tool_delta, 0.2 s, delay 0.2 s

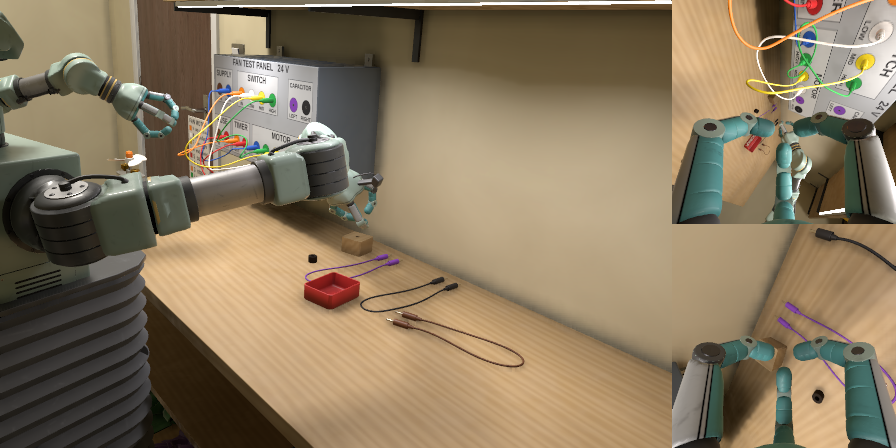R 84 407 1283, 48 79 39, -65 62 -45, 25, tips 0 -20 133, 18 10 133, -18 11 133. L -389 232 1430, 84 49 24, 17 -65 74, 24, tips 0 20 133, 17 -10 133, -18 -10 133. Base. Camera 533, 2 31 95, 100 -5 0

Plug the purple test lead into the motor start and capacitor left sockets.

R525510579498503497499t500500500i501500500m500500500 L500500500500500500499i500500500m500500500 B500500500
